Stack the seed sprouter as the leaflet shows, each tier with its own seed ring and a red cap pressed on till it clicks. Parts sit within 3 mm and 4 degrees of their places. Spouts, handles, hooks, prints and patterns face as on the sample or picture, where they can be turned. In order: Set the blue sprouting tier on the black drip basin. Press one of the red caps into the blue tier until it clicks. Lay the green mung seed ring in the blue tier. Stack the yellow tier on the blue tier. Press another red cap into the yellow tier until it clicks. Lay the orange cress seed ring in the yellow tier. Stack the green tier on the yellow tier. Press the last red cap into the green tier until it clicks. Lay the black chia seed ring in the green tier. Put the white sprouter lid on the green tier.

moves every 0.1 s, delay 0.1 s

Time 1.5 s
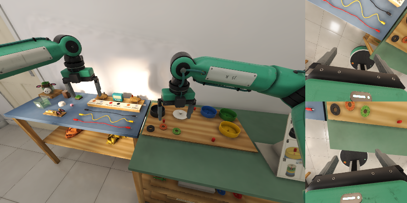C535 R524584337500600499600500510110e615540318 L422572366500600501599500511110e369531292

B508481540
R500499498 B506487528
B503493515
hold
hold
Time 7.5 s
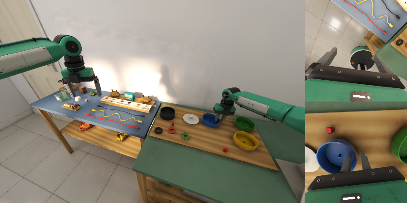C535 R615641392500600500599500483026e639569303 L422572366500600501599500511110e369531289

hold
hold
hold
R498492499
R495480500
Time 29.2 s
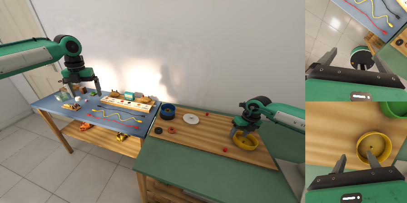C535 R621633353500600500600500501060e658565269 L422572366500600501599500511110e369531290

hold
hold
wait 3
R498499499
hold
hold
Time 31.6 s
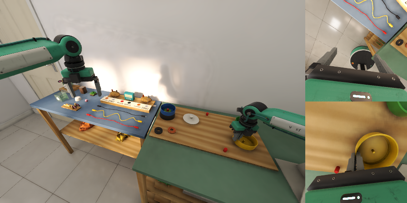C535 R620640353500600500600500501003e658566270 L422572366500600501599500511110e369531290

R464482520e488495533
R455485526
R452487527
R452488526
R453487526
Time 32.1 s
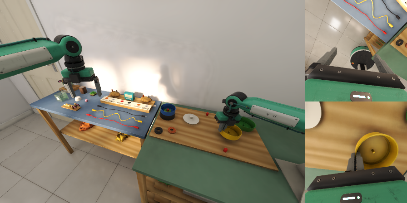C535 R600633365500600500600500501003e652565285 L422572366500600501599500511110e369531289

R452488526
R452488526e469496542
R453488527e466493539
R453488527
R453488526
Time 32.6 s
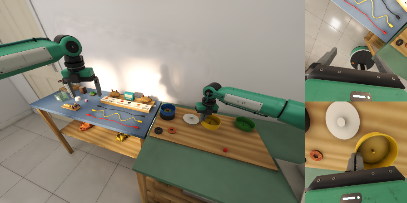C535 R576627379500600500600500501003e637563306 L422572366500600501599500511110e369531289

R453488526
R453488526
R453488526
R453488526
R453488526
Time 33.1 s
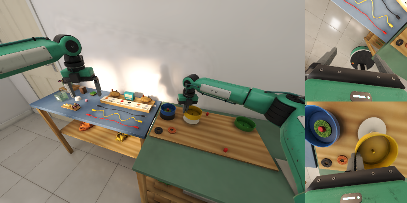C535 R551621393500600499600500501003e616561323 L422572365500600501599500511110e369531289

R453488526
R454488526
R454489526
R453491526
R460499522
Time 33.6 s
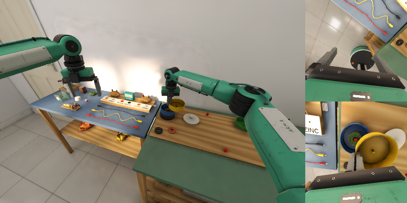C535 R527616407500600499600500501003e589559334 L422572365500600501599500511110e370531289

R473510515
R487513507
R497508502
hold
hold
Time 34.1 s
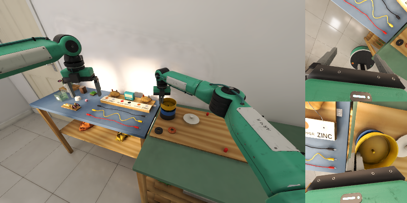C535 R516620413500600500600500501003e571561337 L422572365500600501599500510110e370531289

hold
hold
hold
R502499498
hold
hold
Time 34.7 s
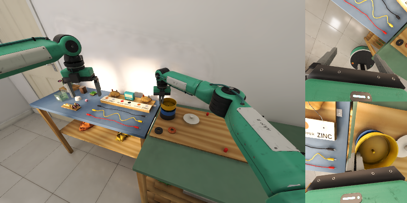C535 R516620413500600500600500501003e571561337 L422572365500600501599500511110e370531289

hold
R501504500
R502509501
R502512501
R501511499
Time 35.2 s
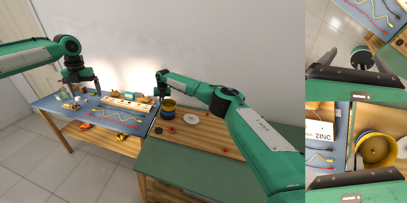C535 R517623414500600500600500501003e571563337 L422572365500600501599500511110e370531289

R500507498
hold
hold
hold
R501500499500500500531
hold
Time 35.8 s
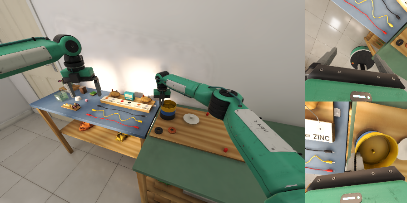C535 R517625414500600500600500501003e571564337 L422572365500600501599500511110e370531289

hold
hold
R501491498
R501479498
R505465498
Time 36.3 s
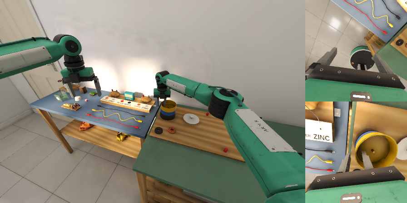C535 R517623414500600500600500501034e571564337 L422572365500600501599500511110e370531289

R513456498
R527464498500501500500
R543486498500502500500
R554506498500503500500
R557514499500503501500
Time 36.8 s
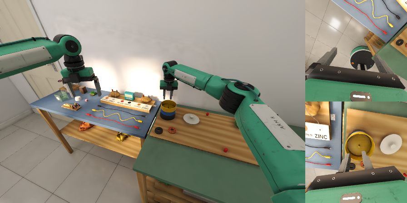C535 R530610414500600500600500499034e580556336 L422572365500600501599500511110e370531289

R556517499500503500500
R555517498500503500500
R555516498500504500500e529506491
R555516498500503500500
R555517498500503500500
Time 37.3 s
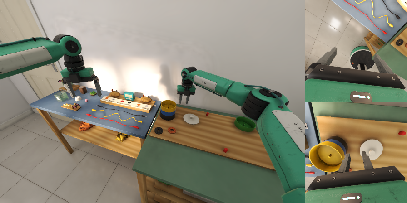C535 R558619413500600500600500493034e600561331 L422572365500600501599500510110e369531289

R555518498500503500500
R555516498500503500500
R554516498500503500500
R554517498500503500500
R554517498500503500500
